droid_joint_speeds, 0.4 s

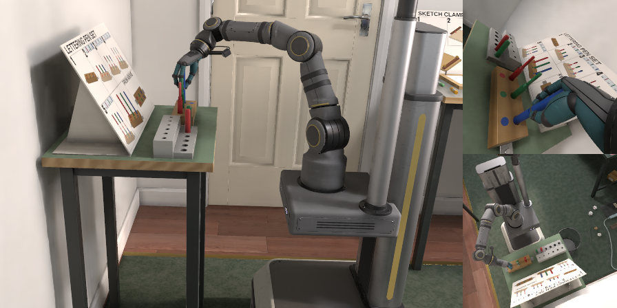R joints 63 22 35 74 38 78 -84, 490 -143 86, 17 17 -97, 65 72 24, 7, tips 11 29 104, 18 50 105, 3 48 105. Torso joints 266. Base. Camera 371 1404 472, -2 -93 -37, -100 1 4

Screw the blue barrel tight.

[0.18, -1.08, 0.27, 1.00, -0.34, -1.48, 1.94, 1.00, 0.000, 0.000, 0.000, 0.000, 0.000, 0.000, 0.000, 0.000, 0.000, 0.000, 0.000, 0.000, 0.000]
